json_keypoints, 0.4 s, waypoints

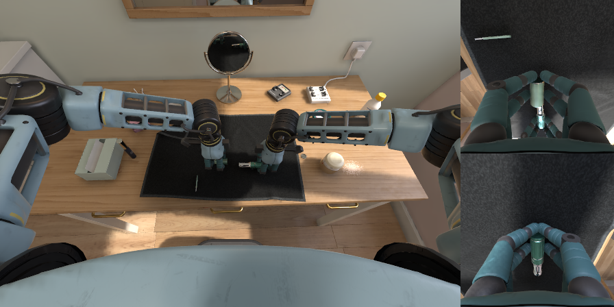R 414 -123 20, 0 7 -100, -100 0 0, 0, tips 19 -3 132, 19 7 133, -19 17 131, -19 -16 131. L 414 44 51, 0 -7 -100, 100 -8 0, 3, tips 19 12 129, 19 -8 127, -19 -18 130, -19 17 131. Base. Head 0 60. Camera 120 0 618, 49 0 -87, 0 -100 0
{"right": {"points": [413.5, -131.3, 139.8, 424.1, -123.0, 20.1, 404.1, -123.0, 20.0], "thumb": [19.1, -3.5, 131.7], "index": [18.6, 6.6, 132.7], "middle": [-18.6, 17.0, 131.2], "ring": [-18.6, -16.4, 131.4]}, "left": {"points": [414.5, 51.7, 170.7, 425.6, 42.8, 51.0, 402.4, 44.7, 50.9], "thumb": [18.6, 11.6, 128.6], "index": [18.6, -7.9, 127.1], "middle": [-18.6, -17.7, 130.5], "ring": [-18.6, 17.2, 130.6]}, "base": [0.0, 0.0, 0.000], "head": [-0.001, 1.051]}

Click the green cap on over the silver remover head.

{"right": {"points": [413.6, -131.6, 139.1, 424.2, -123.2, 19.4, 404.2, -123.2, 19.3], "thumb": [19.0, 13.2, 122.7], "index": [18.6, -19.9, 117.1], "middle": [-18.6, -7.7, 120.4], "ring": [-18.6, 8.6, 120.0]}, "left": {"points": [414.8, 28.9, 148.9, 424.3, 20.3, 29.1, 404.3, 20.6, 29.2], "thumb": [18.6, 4.2, 125.0], "index": [18.6, 2.8, 121.8], "middle": [-18.6, 3.8, 121.6], "ring": [-18.6, -4.7, 121.2]}, "base": [-0.1, 0.0, 0.000], "head": [-0.002, 1.051]}
